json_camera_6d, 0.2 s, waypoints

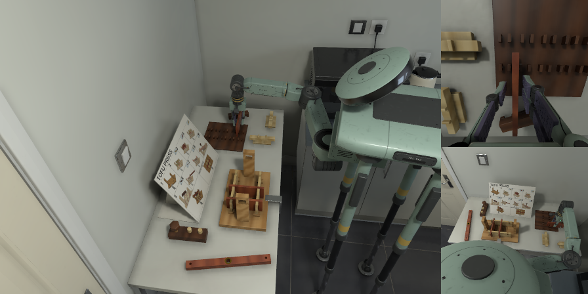R 99 -141 1827, 6 72 69, -98 -8 17, 30. Base. Camera 1227, -7 -72 -69
{"arm": {"position": [0.099, -0.141, 1.827], "rotation": [-0.175, 0.689, -0.703, -0.983, -0.078, 0.169], "gripper": 0.030}, "base": [0.000, 0.000, 0.000]}

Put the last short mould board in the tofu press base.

{"arm": {"position": [0.099, -0.142, 1.827], "rotation": [-0.168, 0.689, -0.705, -0.983, -0.068, 0.168], "gripper": 0.000}, "base": [0.000, 0.000, 0.000]}
